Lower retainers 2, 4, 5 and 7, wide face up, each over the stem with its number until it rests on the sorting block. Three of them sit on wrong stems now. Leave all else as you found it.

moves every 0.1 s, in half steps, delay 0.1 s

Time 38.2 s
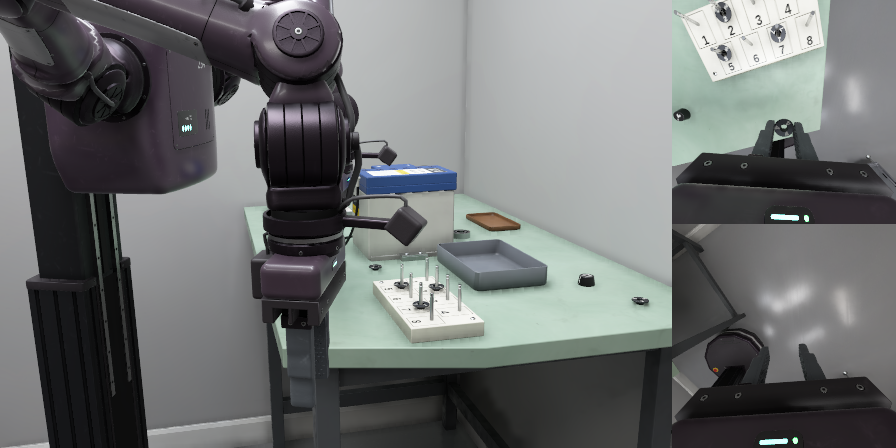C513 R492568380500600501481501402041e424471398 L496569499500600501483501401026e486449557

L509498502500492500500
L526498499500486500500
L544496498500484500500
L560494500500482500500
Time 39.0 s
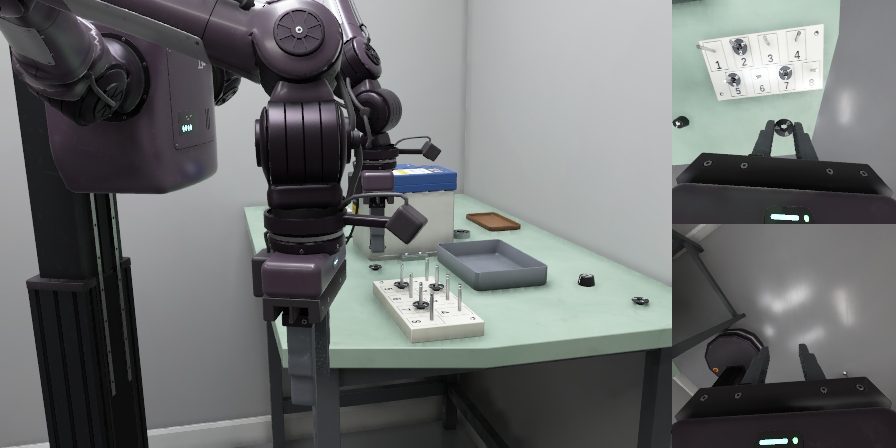C513 R492567380500600500481500402041e424471398 L516568498500600500502500400026e490453557

L594508495500482497500
L590516497500482497500
L577528497498484499500
L561536498498484499500
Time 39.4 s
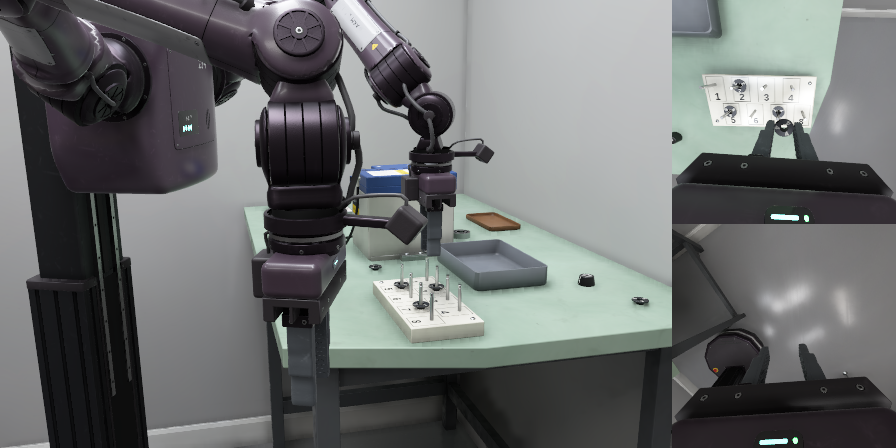C513 R492567380500600500481500402041e424471398 L537570496500600501515501401026e494462551

L536538499
L513534502
L500522503
L498510503
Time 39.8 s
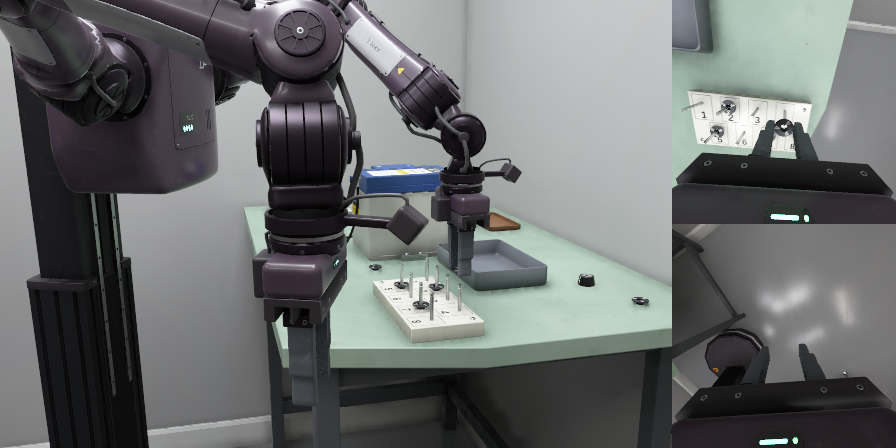C513 R492568380500600500481500402041e424471398 L546579496500600500522500402026e497472547

L498504503
hold
hold
hold
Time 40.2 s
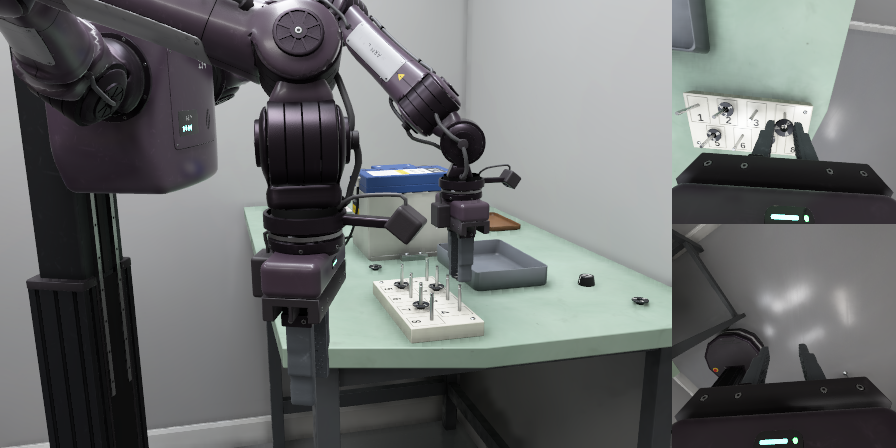C513 R492567380500600500481500402041e424471398 L546580496500600500522500402026e497473547

hold
L497502500
L497508500
L499512502
L499514502
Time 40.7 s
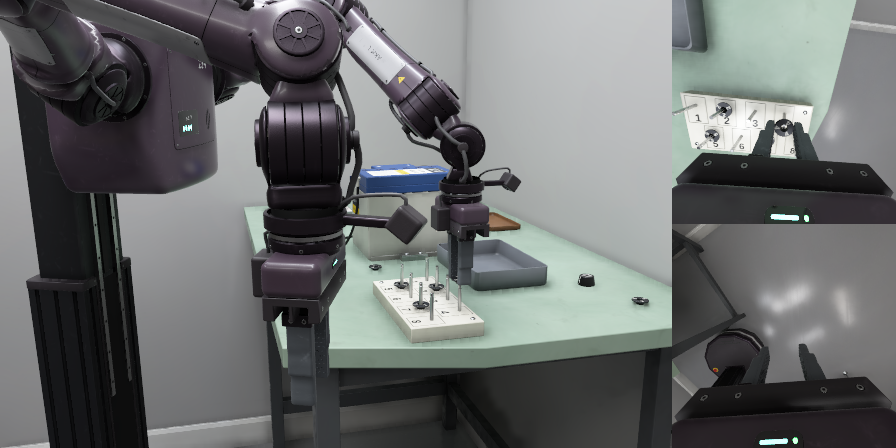C513 R492567380500600500481500402041e424471398 L546582495500600500522500402026e497473547

L498518503
L498522503
L498526503
L498530503
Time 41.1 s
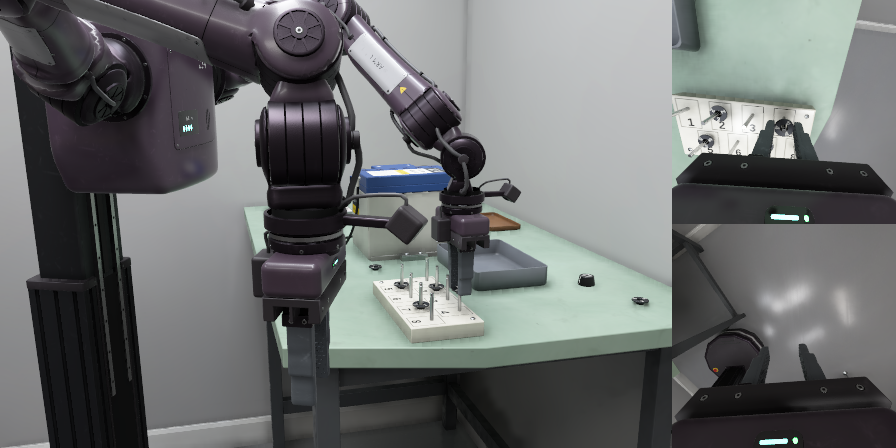C513 R492567380500600500481500402041e424471398 L546587495500600500522500402026e498476546

L498530503
L499524502
L498516503
L498508503
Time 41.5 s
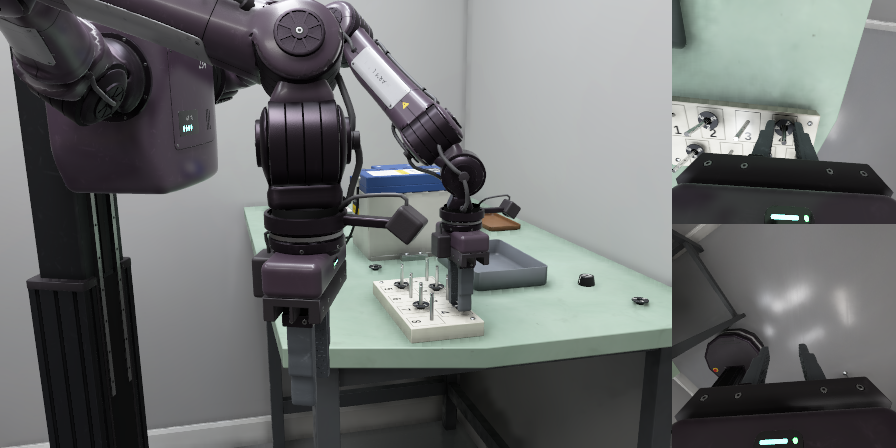C513 R492567380500600500481500402041e424471398 L546593495500600500522500402026e499482545

L498502503
hold
hold
L499498502
hold
